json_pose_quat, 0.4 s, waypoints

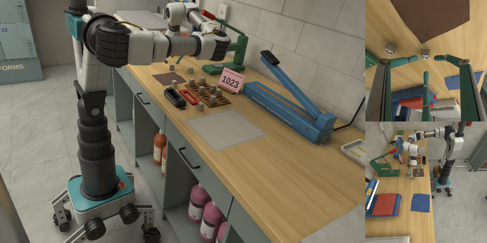R 523 229 920, 19 31 -93, -51 85 17, 52, tips 0 -32 199, 28 16 199, -28 16 199. Base. Camera -205 -943 1424, 49 68 -55, 84 -54 8
{"arm": {"position": [0.523, 0.229, 0.920], "rotation": [0.133, -0.248, 0.951, 0.127], "gripper": 0.052, "thumb": [0.000, -0.032, 0.199], "index": [0.028, 0.016, 0.199], "middle": [-0.028, 0.016, 0.199]}, "base": [0.000, 0.000, 0.000]}

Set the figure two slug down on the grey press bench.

{"arm": {"position": [0.524, 0.229, 0.904], "gripper": 0.030, "thumb": [0.000, -0.021, 0.199], "index": [0.017, 0.010, 0.199], "middle": [-0.017, 0.010, 0.199]}}
